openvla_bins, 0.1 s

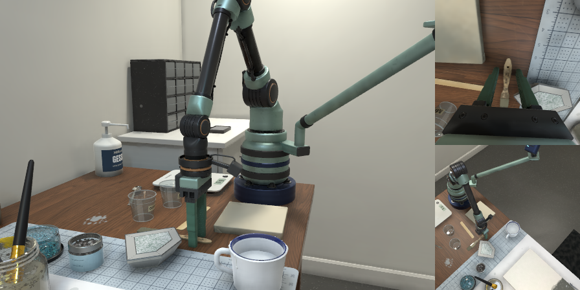R -42 191 738, 1 98 21, -32 20 -93, 38. Camera 350, 0 -98 -21

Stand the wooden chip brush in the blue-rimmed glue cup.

128 128 128 128 128 128 42
